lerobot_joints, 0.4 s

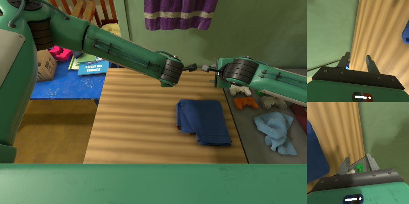R joints 63 61 -76 124 34 -68 -21, 601 -273 952, 69 3 -73, 73 0 69, 54. L joints 97 8 -114 105 46 -77 21, 604 -53 953, 69 0 -72, -72 -1 -69, 53. Torso joints 651. Base. Head 0 56. Camera 126 -2 1429, 56 0 -83, 0 -100 0
{"right_j1.pos": 63.1, "right_j2.pos": 61.3, "right_j3.pos": -76.4, "right_j4.pos": 123.8, "right_j5.pos": 34.2, "right_j6.pos": -68.1, "right_j7.pos": -21.0, "right_grip.pos": 49, "left_j1.pos": 97.2, "left_j2.pos": 8.0, "left_j3.pos": -113.6, "left_j4.pos": 104.9, "left_j5.pos": 46.2, "left_j6.pos": -76.8, "left_j7.pos": 20.7, "left_grip.pos": 48, "t1.pos": 650.8, "forward.pos": 0.0, "left.pos": 0.0, "turn_left.pos": 0.0, "pan.pos": 0.1, "tilt.pos": 56.0}

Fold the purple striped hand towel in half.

{"right_j1.pos": 57.2, "right_j2.pos": 60.0, "right_j3.pos": -76.1, "right_j4.pos": 125.8, "right_j5.pos": 9.6, "right_j6.pos": -65.9, "right_j7.pos": -11.1, "right_grip.pos": 52, "left_j1.pos": 97.7, "left_j2.pos": 8.3, "left_j3.pos": -119.5, "left_j4.pos": 109.2, "left_j5.pos": 28.0, "left_j6.pos": -83.9, "left_j7.pos": 30.2, "left_grip.pos": 51, "t1.pos": 650.6, "forward.pos": 0.1, "left.pos": 0.0, "turn_left.pos": 0.0, "pan.pos": 0.1, "tilt.pos": 56.0}
